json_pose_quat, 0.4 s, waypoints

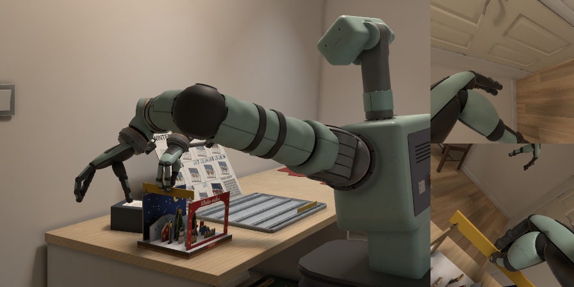R 594 51 178, -2 7 -100, -2 100 7, 0, tips 13 33 104, 18 44 106, 3 45 105. L 478 432 232, -23 29 -93, -73 -68 -3, 81, tips 13 10 103, 18 -89 104, 3 -90 105. Base. Camera -344 1350 508, 52 -85 -13, -85 -53 4
{"right": {"position": [0.594, 0.051, 0.178], "rotation": [0.010, 0.008, -0.999, -0.035], "gripper": 0.000, "thumb": [0.013, 0.033, 0.104], "index": [0.018, 0.044, 0.106], "middle": [0.003, 0.045, 0.105]}, "left": {"position": [0.478, 0.432, 0.232], "rotation": [0.089, -0.902, 0.389, 0.167], "gripper": 0.081, "thumb": [0.013, 0.010, 0.103], "index": [0.018, -0.089, 0.104], "middle": [0.003, -0.090, 0.105]}, "base": [0.000, 0.000, 0.000]}

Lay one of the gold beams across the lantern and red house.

{"right": {"position": [0.596, 0.051, 0.177], "rotation": [0.016, 0.008, -0.999, -0.045], "thumb": [0.015, 0.044, 0.100], "index": [0.018, 0.038, 0.104], "middle": [0.004, 0.041, 0.104]}, "left": {"rotation": [0.090, -0.902, 0.389, 0.168], "thumb": [0.013, 0.011, 0.103]}}
